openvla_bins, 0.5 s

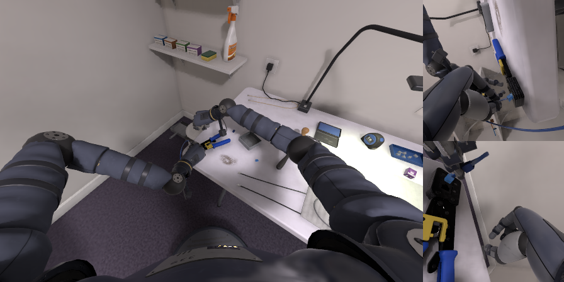R -57 -65 745, -9 30 95, -100 -1 -9, 3, tips 15 33 124, 16 60 125, 6 44 74, -10 40 66, -21 39 59. L -86 29 647, -33 -41 85, -91 38 -17, 0, tips 16 -38 124, 17 -50 125, 7 -45 63, -10 -43 56, -22 -42 50. Base. Head -6 52. Camera 1320, 0 -62 -78

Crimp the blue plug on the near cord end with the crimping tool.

128 128 128 128 128 128 10 128 128 128 128 128 128 128 128 128 128 128 128 128 128 128 129 128 128 122 118 136 0 128 128 128 128 128 128 128 128 128 128 128 128 128 128 128 128 128 128 128 128
